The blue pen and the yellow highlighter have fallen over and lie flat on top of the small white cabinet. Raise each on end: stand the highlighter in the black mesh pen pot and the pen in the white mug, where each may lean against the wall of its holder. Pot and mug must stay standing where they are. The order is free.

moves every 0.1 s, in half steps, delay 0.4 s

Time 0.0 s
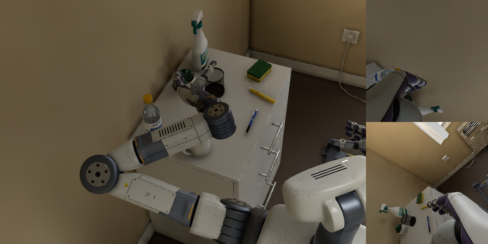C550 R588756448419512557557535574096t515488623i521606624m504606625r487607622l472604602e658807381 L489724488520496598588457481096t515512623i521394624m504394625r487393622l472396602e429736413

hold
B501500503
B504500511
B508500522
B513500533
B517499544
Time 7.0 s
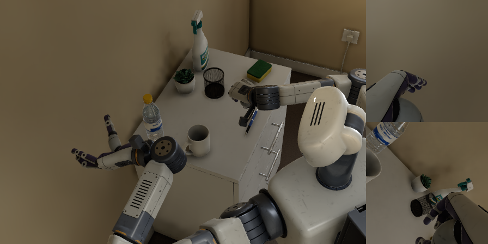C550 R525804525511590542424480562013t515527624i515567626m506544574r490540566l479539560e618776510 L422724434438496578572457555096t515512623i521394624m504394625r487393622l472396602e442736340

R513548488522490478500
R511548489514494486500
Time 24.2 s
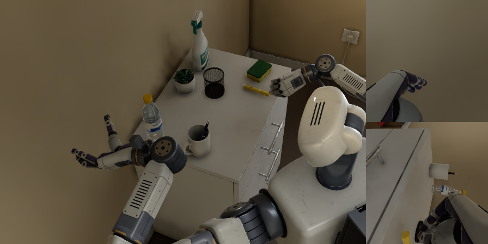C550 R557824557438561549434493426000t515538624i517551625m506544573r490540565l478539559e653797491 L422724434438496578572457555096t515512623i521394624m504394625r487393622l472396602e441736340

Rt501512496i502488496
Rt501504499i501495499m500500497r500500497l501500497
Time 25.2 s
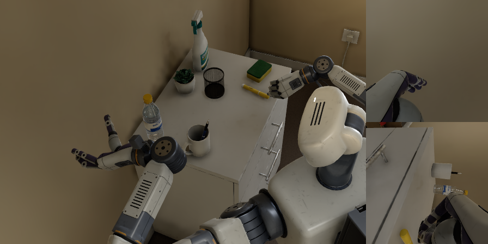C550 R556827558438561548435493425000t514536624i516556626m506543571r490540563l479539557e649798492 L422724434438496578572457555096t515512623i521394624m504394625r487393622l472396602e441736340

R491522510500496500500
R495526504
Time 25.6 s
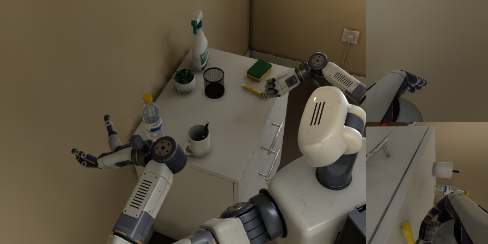C550 R553830563435561546438493422018t514524624i515570625m506544574r490540566l478539559e642799495 L422724434438496578572457555096t515512623i521394624m504394625r487393622l472396602e441736340

R503520501
R500514500
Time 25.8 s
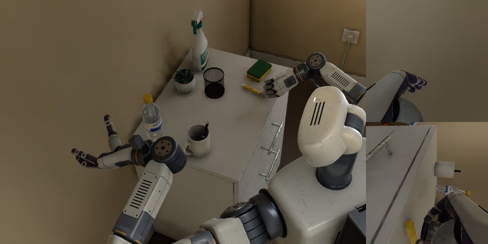C550 R552832564435561545439493421019t514523624i515571625m506544574r490540566l478539560e640799496 L422724434438496578572457555096t515512623i521394624m504394625r487393622l472396602e441736340

R498510501
hold
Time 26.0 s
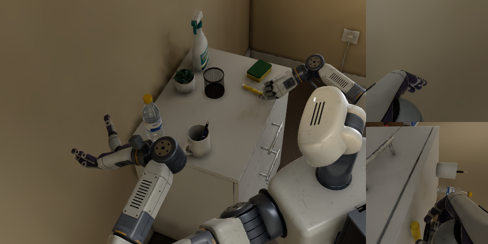C550 R551834564435561544440493421019t514523624i515571625m506544574r490540566l478539560e638800496 L422724434438496578572457555096t515512623i521394624m504394625r487393622l472396602e441736340

R500502500t501501500
hold
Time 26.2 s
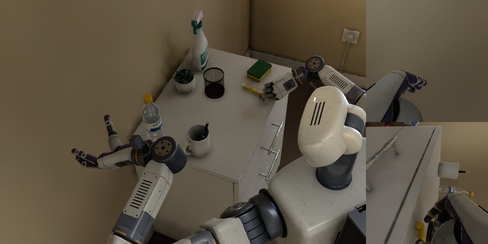C550 R552836564435561544440493421019t514523624i515571625m506544574r490540566l478539560e638800495 L422724434438496578572457555096t515512623i521394624m504394625r487393622l472396602e441736340

Rt502501500
Rt502504500i499498500
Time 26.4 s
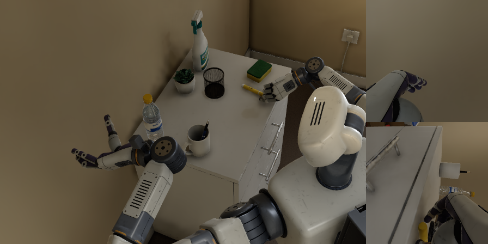C550 R552837564435561544439493421019t514523624i515571625m506544574r490540566l478539560e638801495 L422724434438496578572457555096t515512623i521394624m504394625r487393622l472396602e441736340

Rt502505500i500496500
Ri500496500
Rt501505500i500496500
Rt501504500i500496500
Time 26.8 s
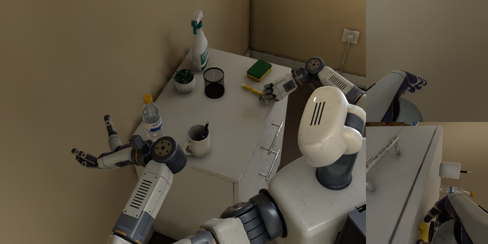C550 R552837564435561545439493421018t513524624i515571625m506544574r490540566l478539560e638801495 L422724434438496578572457555096t515512623i521394624m504394625r487393622l472396602e441736340

Rt501504500i500496500
Rt501504500i500496500
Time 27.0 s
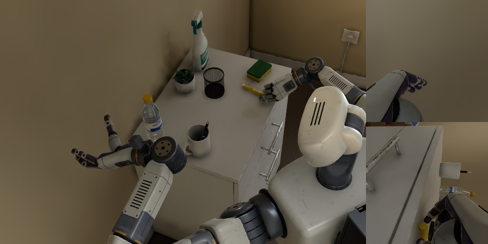C550 R552837564435561545439493421015t514526624i515568625m506544574r490540566l478539560e638801495 L422724434438496578572457555096t515512623i521394624m504394625r487393622l472396602e441736340

Rt501504500i500496500
Rt501505500i500496500
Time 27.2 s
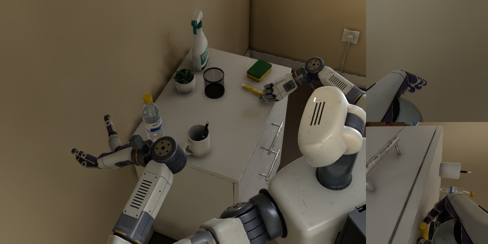C550 R552837564435561545439493421012t514528624i515566625m506544574r490540566l478539560e638801495 L422724434438496578572457555096t515512623i521394624m504394625r487393622l472396602e441736340

Rt502505500i501495500
Rt502504499i501496499
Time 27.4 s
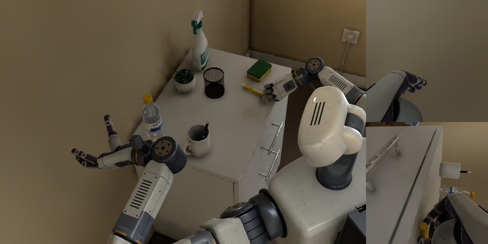C550 R552837564435561545439493421008t514530624i515564625m506544574r490540566l478539560e638801495 L422724434438496578572457555096t515512623i521394624m504394625r487393622l472396602e441736340

Rt502508497i501492497m500500498r500500497l501500498
Rt502506498i501494498m500500497
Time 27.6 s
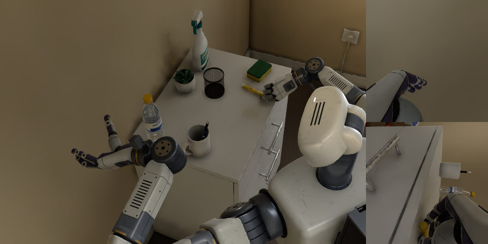C550 R552838564435561545439493421006t514532625i515562626m506544574r490540566l478539560e638801495 L422724434438496578572457555096t515512623i521394624m504394625r487393622l472396602e441736340

Rm500500497r500500497l501500497
Ri501496499m500500497r500500497l500500497
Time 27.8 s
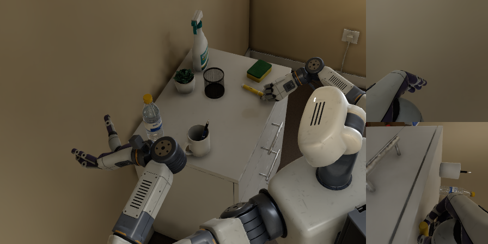C550 R552837564435561545439493421005t514533625i516561626m506544574r490540566l478539560e638801495 L422724434438496578572457555096t515512623i521394624m504394625r487393622l472396602e441736340

Rm500500497r500500497
hold
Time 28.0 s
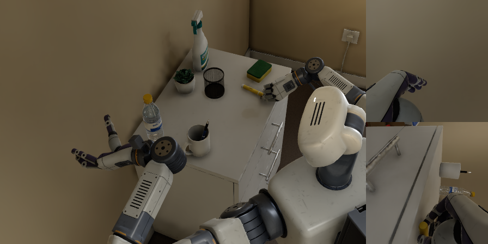C550 R552838564435561544439493421004t514533624i516560625m506544573r490540565l479539559e638801495 L422724434438496578572457555096t515512623i521394624m504394625r487393622l472396602e442736340

Rm500500497r500501498l500501498
R500498500
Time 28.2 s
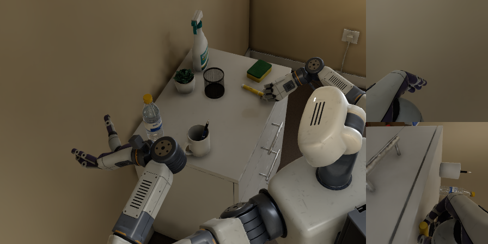C550 R552838564435561544439493421004t514533624i516560626m507544571r490540563l479539557e638801495 L422724434438496578572457555096t515512623i521394624m504394625r487393622l472396602e441736340

R500494500
R500484500
R500468500
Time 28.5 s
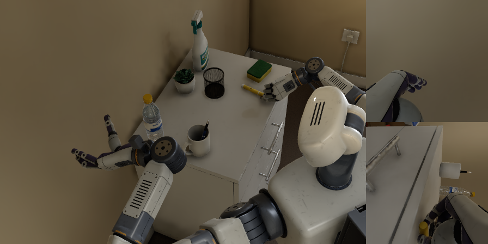C550 R552838564435561544439493421004t514533624i516561626m507544569r490540561l479539555e638801495 L422724434438496578572457555096t515512623i521394624m504394625r487393622l472396602e441736340

R500456500i500495498m500500499r500501499
R500450500
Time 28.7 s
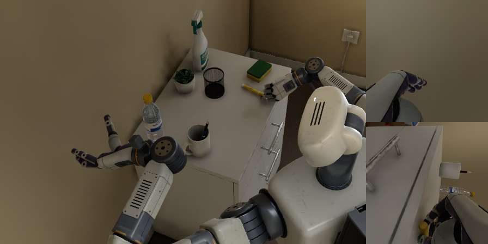C550 R552837564435561544439493421004t514533624i516561626m507544567r490541560l478540554e638801495 L422724434438496578572457555096t515512623i521394624m504394625r487393622l472396602e441736340

R500452500e514478509
R500462500
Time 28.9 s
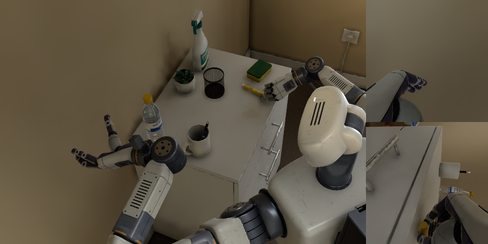C550 R552836564435561544439493421004t515533624i516561626m507544567r490541560l478540554e638800495 L422724434438496578572457555096t515512623i521394624m504394625r487393622l472396602e441736340

R500474500
hold
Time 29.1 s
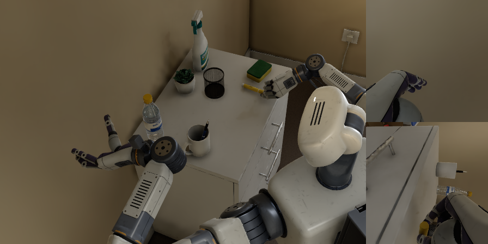C550 R552832564435561544439493421004t515533624i516561625m507544567r490541559l478540554e639799496 L422724434438496578572457555096t515512623i521394624m504394625r487393622l472396602e441736340

hold
R500500500
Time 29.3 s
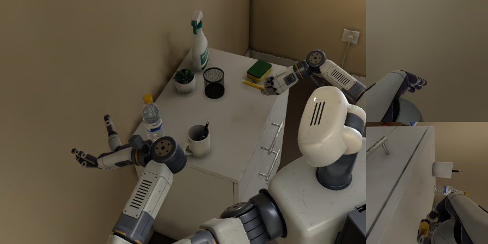C550 R552827564435561545439493421004t515533624i516561625m507544566r490542559l478540554e640797497 L422724434438496578572457555096t515512623i521394624m504394625r487393622l472396602e441736340

Rt500505499l500501500
R500498500
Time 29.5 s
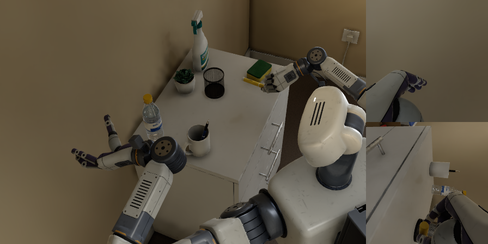C550 R552824564435561544439493421004t515533624i516561625m507544566r490542559l478540554e641796497 L422724434438496578572457555096t515512623i521394624m504394625r487393622l472396602e441736340

R498482501493504503500
R493458503486506508500
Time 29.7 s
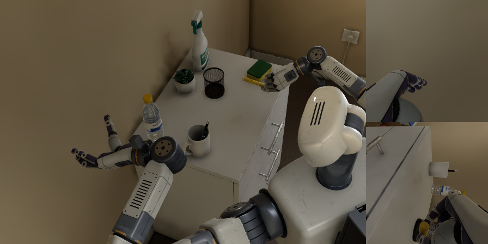C550 R552824564435561544439493421004t515533624i516561625m507544566r490542559l478540554e641796497 L422724434438496578572457555096t515512623i521394624m504394625r487393622l472396602e442736340

R485442506473512513500
R480442508464516517500
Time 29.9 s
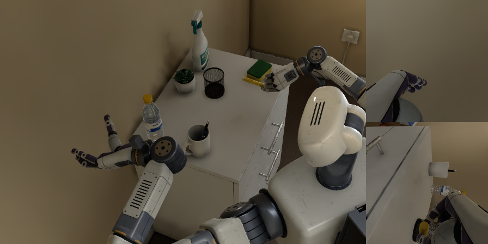C550 R552824564435561544439493421004t515533624i516561625m507544566r490542559l478540554e641796497 L422724434438496578572457555096t515512623i521394624m504394625r487393622l472396602e442736340

R476448510455520518500
R472452511452522519500t499506498
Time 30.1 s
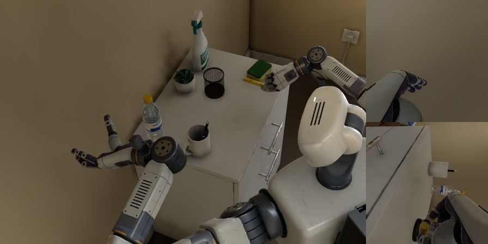C550 R552823564435562544439491421005t515533625i516561625m507544566r490542559l478541554e641796497 L422724434438496578572457555096t515512623i521394624m504394625r487393622l472396602e441736340

R467456509451524517500
R468458511452524515500
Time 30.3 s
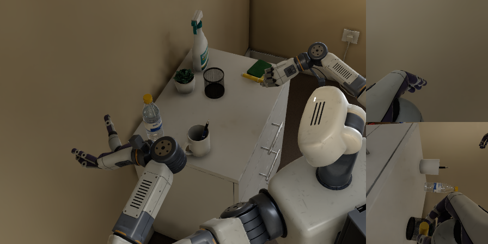C550 R550817564434562541437482425005t515533625i516561625m507544566r490542559l478541554e640795498 L422724434438496578572457555096t515512623i521394624m504394625r487393622l472396602e441736340

R468460511453524512500e488494507
R466462512451524511500e490490508
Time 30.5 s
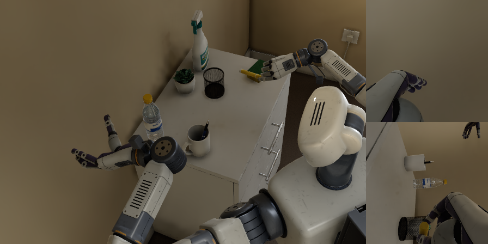C550 R548812565432564536433468433005t515533625i516561625m507544566r490542559l478541554e638794499 L422724434438496578572457555096t515512623i521394624m504394625r487393622l472396602e441736340

R464464512450526509500i501494499
R464466512451528507500i501495499
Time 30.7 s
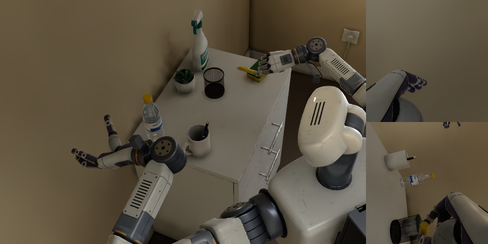C550 R545807566431566530431453446004t514533624i516561625m507544566r490542559l478541554e636794500 L422724434438496578572457555096t515512623i521394624m504394625r487393622l472396602e442736340

R464466512452528504500t501506498i501493498
R464468512451528502500t501505499i501495499l501500499
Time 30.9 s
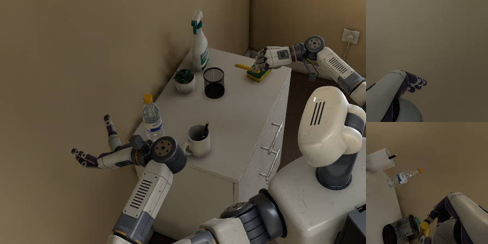C550 R541803567431567525429442460004t514533624i516561625m507544566r490542559l478541554e635794501 L422724434438496578572457555096t515512623i521394624m504394625r487393622l472396602e441736340

R461470511453528502500t501506498i501494498
R461470511452530500500t501506499i501495499m500500499r500501499
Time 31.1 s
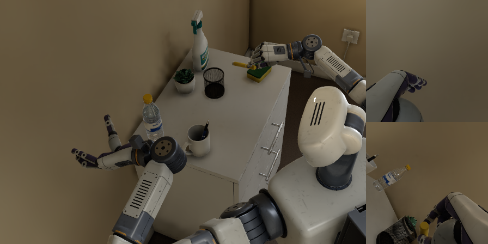C550 R538800568430569519428434478004t514533624i515561625m507544566r490542559l478541554e633793502 L422724434438496578572457555096t515512623i521394624m504394625r487393622l472396602e441737340

R461472511452530498500r500500499
R462472513453530495500t501507498i501493498e494444522
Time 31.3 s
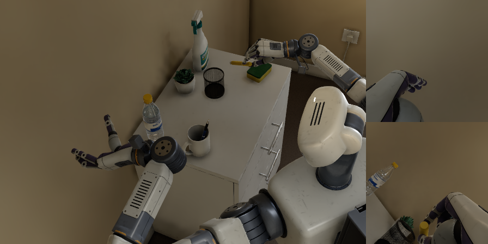C550 R534796569431571514428431496004t514533624i516561625m507544566r490542559l478541554e633791502 L422724434438496578572457555096t515512623i521394624m504394625r487393622l472396602e441737340

R460474512454532493500t501508497i501491497m500501499r499500499l500500499e489432526
R460476514456532492500t501510497i501490496m500501498r499501498e482430525
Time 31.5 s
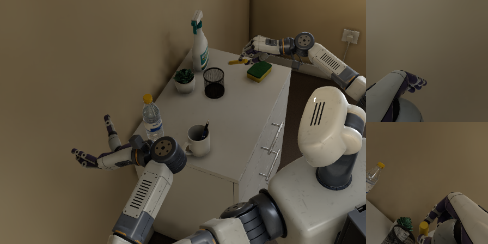C550 R530793570432573508429431514004t514533624i516561625m507544566r490542559l479541553e632789504 L422724434438496578572457555096t515512623i521394624m504394625r487393622l472396602e441737340

R458478513455532490500t501511497i501489496l500501499
R458480513454534488500t502513496i502489496
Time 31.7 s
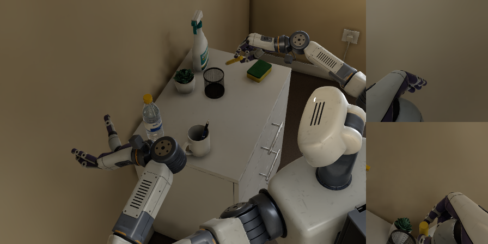C550 R526791571433574503431436533004t514533624i516561626m507544565r490542558l479541553e631785506 L422724434438496578572457555096t515512623i521394624m504394625r487393622l472396602e441737340

R458480513455534486500
R458482513457536485500
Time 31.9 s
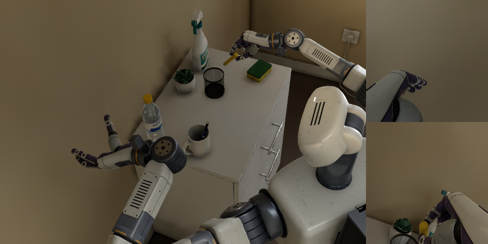C550 R522788572435576498434444550004t514533624i516560625m507544565r490542558l479541552e630779508 L422724434438496578572457555096t515512623i521394624m504394625r487393622l472396602e441737340

R458486513459536484500
R458494513463536483500
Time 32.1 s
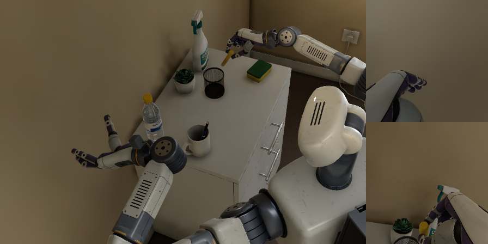C550 R518786573437577493438455564004t514533624i516560625m507545564r490543557l478541552e627772510 L422724434438496578572457555096t515512623i521394624m504394625r487393622l472396602e441737340

R464522512473528485500
R467552509483516490500
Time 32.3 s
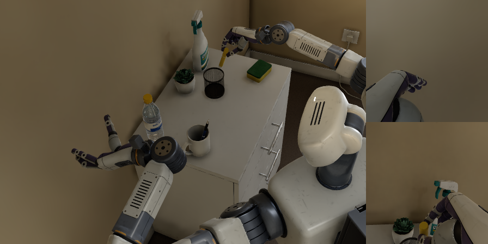C550 R514784574439578488445469577004t514533624i516560625m507545563r490543556l478542551e622765512 L422724434438496578572457555096t515512623i521394624m504394625r487393622l472396602e441737340

R481582506491508495500t502510497i501490497m500500499l500500499
R491588504t501506499i500494499e485534495
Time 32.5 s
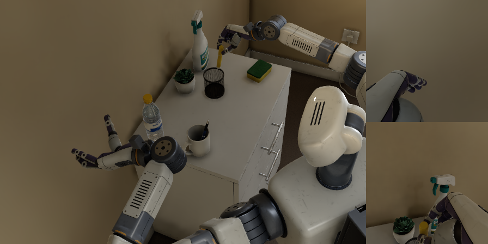C550 R510783575442579484453483587004t514534624i517560625m507545563r490543556l478542551e616760513 L422724434438496578572457555096t515512623i521394624m504394625r487393622l472396602e441737340

R501584502t501505499i500496499m500500501l500499500
R502574499r500500501l501499502
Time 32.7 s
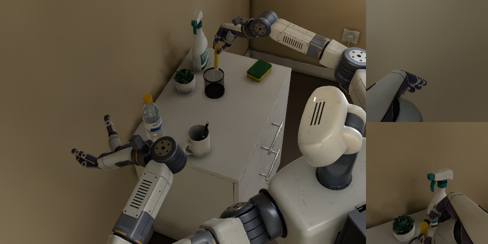C550 R506784576444581481462495592004t514534624i517560625m507545563r490543556l478542551e608756513 L422724434438496578572457555096t515512623i521394624m504394625r487393622l472396602e441737340

R499562498m500499503r500499502
R498552501
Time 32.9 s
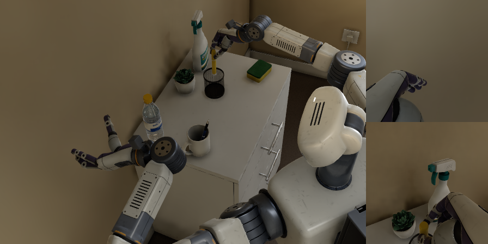C550 R504792577445581480465500594004t514533624i517560625m507545563r490543556l478542551e604759512 L422724434438496578572457555096t515512623i521394624m504394625r487393622l472396602e441737340

R500540500
R500530500
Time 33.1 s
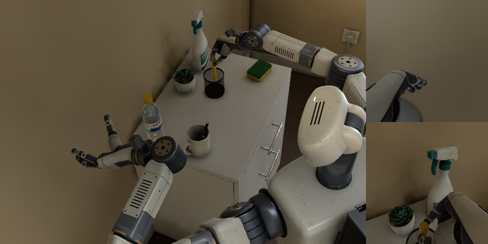C550 R504800577445581480465500594005t514533624i516561626m507545563r490543556l478542551e603763512 L422724434438496578572457555096t515512623i521394624m504394625r487393622l472396602e441737340

R500516500
hold
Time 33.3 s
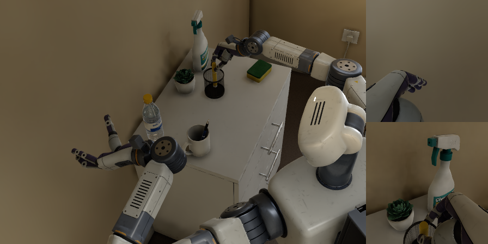C550 R504807577445581480465500594005t514533624i516561625m507545564r490542557l478541552e603766511 L422724434438496578572457555096t515512623i521394624m504394625r487393622l472396602e441737340

Ri500494498
Rt501507498i501493498
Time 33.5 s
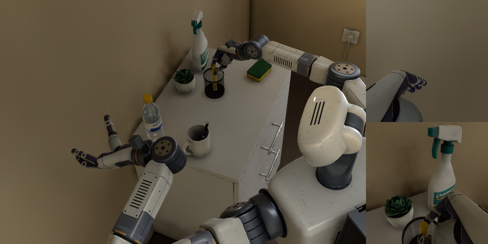C550 R504811577445581480465500594004t514533624i516561625m507544565r490542558l478541553e602769510 L422724434438496578572457555096t515512623i521394624m504394625r487393622l472396602e441737340

Rt501508498i501492498m500501499r500501499l500500499
Rt501505499i501495499r500500499
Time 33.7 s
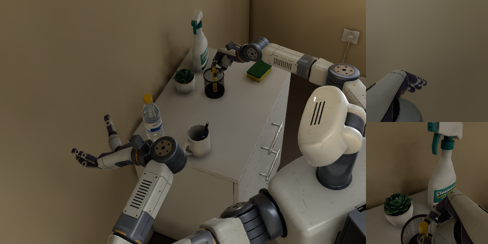C550 R504813577445581480465499594004t514533624i516561625m507544565r490542558l478541553e602770510 L422724434438496578572457555096t515512623i521394624m504394625r487393622l472396602e441736340

R500502500t500501500i500499500m500499500r500499500l501500500
R500500500t500498500i500502500m500499501r500500501l500500501
